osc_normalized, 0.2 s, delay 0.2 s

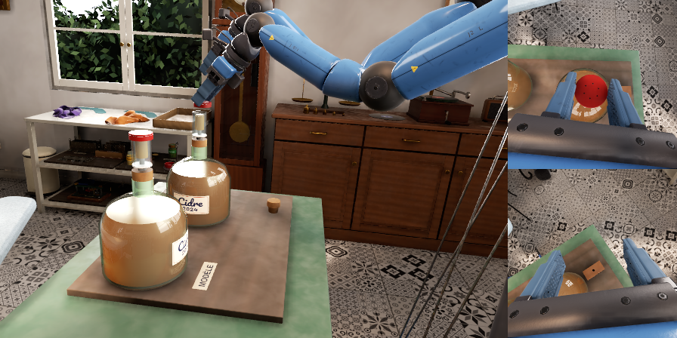R 758 -288 409, 58 -28 -76, -43 -90 0, 80. L 749 -103 346, 63 -12 -77, -18 -98 0, 43. Base. Camera 517 861 483, 9 -95 -31, -99 -11 5

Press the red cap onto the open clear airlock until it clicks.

[0.000, 0.000, 0.000, 0.000, 0.000, 0.000, -0.70, 0.004, 0.001, -0.062, 0.000, 0.000, 0.000, 0.28, 0.000, 0.000, 0.000]
